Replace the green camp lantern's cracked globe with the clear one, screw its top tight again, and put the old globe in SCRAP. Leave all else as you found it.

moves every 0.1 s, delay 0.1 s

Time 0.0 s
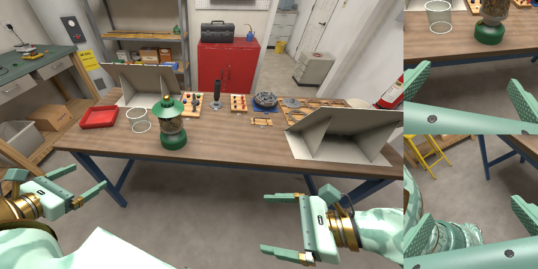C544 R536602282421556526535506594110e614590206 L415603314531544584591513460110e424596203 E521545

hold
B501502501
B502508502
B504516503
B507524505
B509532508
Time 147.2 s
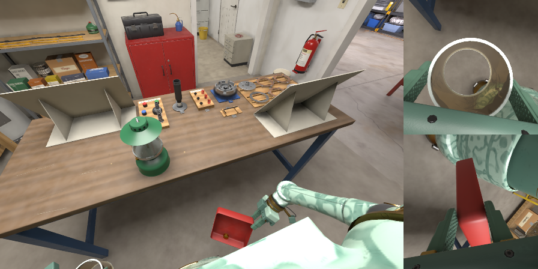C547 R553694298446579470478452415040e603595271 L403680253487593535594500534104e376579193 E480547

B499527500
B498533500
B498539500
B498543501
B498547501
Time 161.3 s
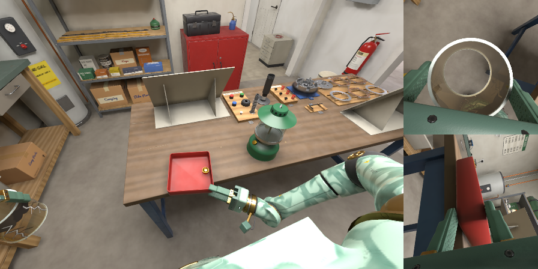C547 R505638312406499534501400500040e600582298 L373604282479593531582500557104e365545196 E480547

hold
R500501500500500499527
hold
hold
hold
R504500498
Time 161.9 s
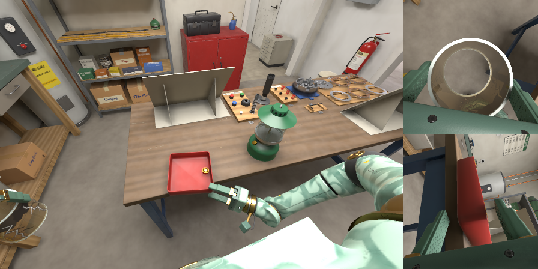C547 R504639312406499534501400500067e600582299 L373604282479593531582500557104e365545196 E480547

R510500496
R518498493
R525494491500500500497
R523484494498501500500
R511470501496503499500
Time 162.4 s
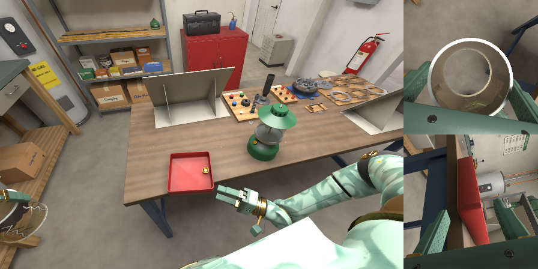C547 R515634309407501536499400502064e607576296 L373604282479593531582500557104e365545196 E480547

R499462515492507498500e517472501
R492460528486512498500e514472502
R489465532483514497497e511477501
R490476527483513494500e506484502
R492489519482512491500e501489505
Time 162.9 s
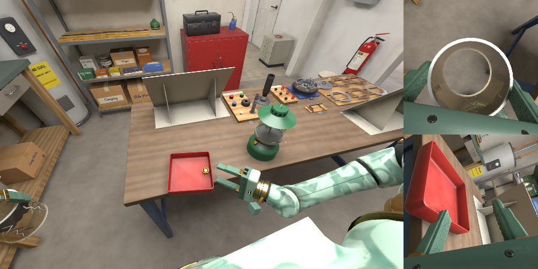C547 R511617322416518551496404526061e614563296 L373604282479593531582500557104e365546196 E480547

R494500513481512488500
R494507510481511485497
R494509508480511484500
R495510507479511484500
R496510506480511484500
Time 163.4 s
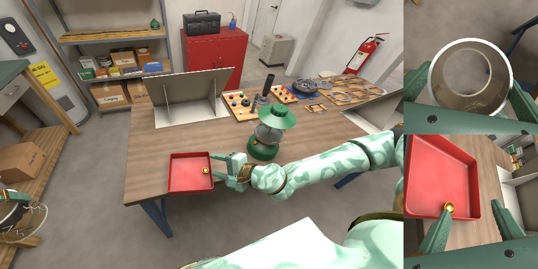C547 R507620327436557552482423561058e608560305 L373604282479593531582500557104e365546196 E480547

R496509506480511484497
R496508506479511484500
R496508506479511484500
R496507505480511484500e463483527
R496506504480511484497
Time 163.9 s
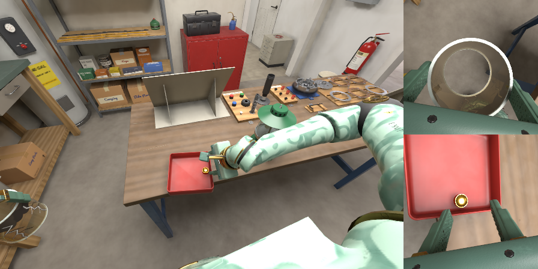C547 R504625331470590532479461590052e592554319 L373604282479593531582500557104e365546196 E480547

R497505505480511483500
R496505504480511484500
R496504503481510486500
R497502502485508488500
R498501501490506492500
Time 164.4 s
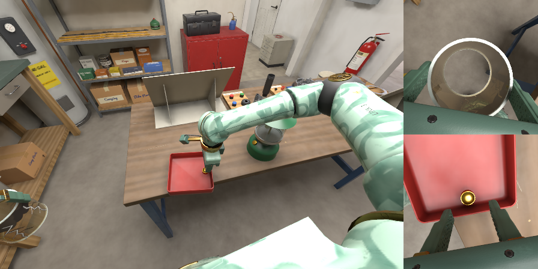C547 R503627333496600505489495599052e573548328 L373604282479593531582500557104e365546196 E480547

R499500500495503496500
hold
hold
R501500499500500500500
hold
R500503500
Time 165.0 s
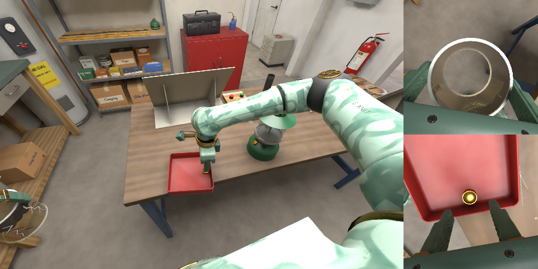C547 R502627333500600500491500600052e570547328 L373604282479593531582500557104e365545196 E480547

R500507499
R501512498
R501519498
R501522499500500500495
R501521499
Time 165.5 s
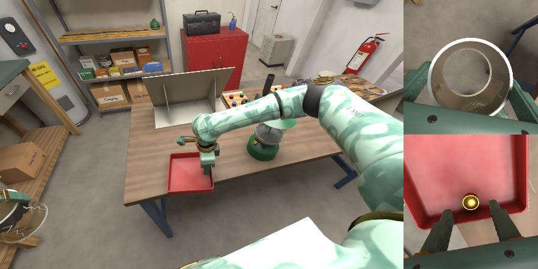C547 R502635332501600500491500600048e569553328 L373604282479593531582500557104e365545196 E480547

R500516499500500500497
R500513499
R500508500
R501504500
R500501500
